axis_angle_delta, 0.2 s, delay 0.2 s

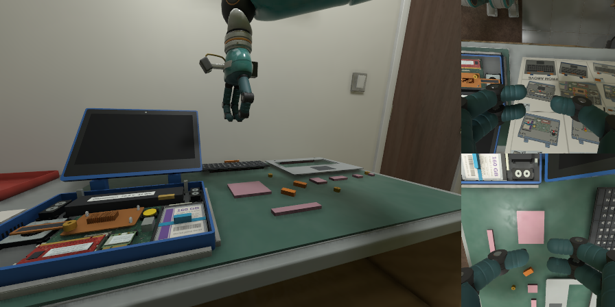R 541 -132 172, 0 0 -100, 100 5 0, 18, tips 0 -18 130, 12 17 130, -12 17 131. L 371 342 248, 0 1 -100, 1 100 1, 24, tips 0 22 129, 12 -20 131, -12 -20 130. Base. Camera 188 -23 163, 95 -25 -18, -25 -97 0

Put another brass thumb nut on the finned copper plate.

right position: 2.9 -7.1 -6.2; rotation: -0.08 -0.02 -1.00 6.7; gripper: 1.8; thumb: 0.0 0.0 0.0; index: 0.0 0.0 0.0; middle: 0.0 0.0 0.1
left position: 0.0 0.0 0.0; rotation: 0.83 0.56 0.06 0.1; gripper: 2.4; thumb: 0.0 0.1 0.0; index: 0.0 0.0 0.0; middle: 0.0 0.0 0.0
base: 0.0 0.0 0.0
